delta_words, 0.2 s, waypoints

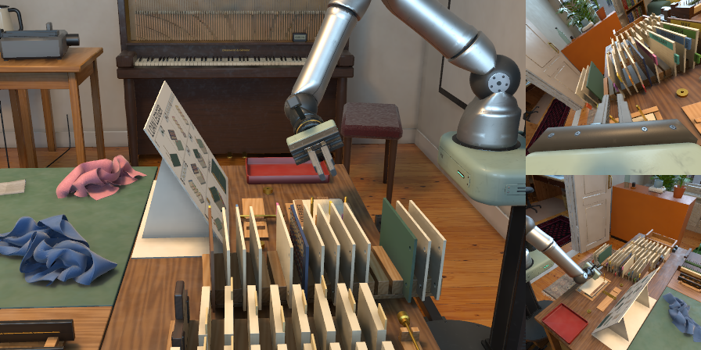R 133 431 1163, 19 36 -91, -91 40 -3, 13. Base. Camera 575, 0 35 94, 100 -1 0

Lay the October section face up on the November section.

R right 8 down 4 near 28 tipnear 2 ccw 1 tipleft 8 B500500500
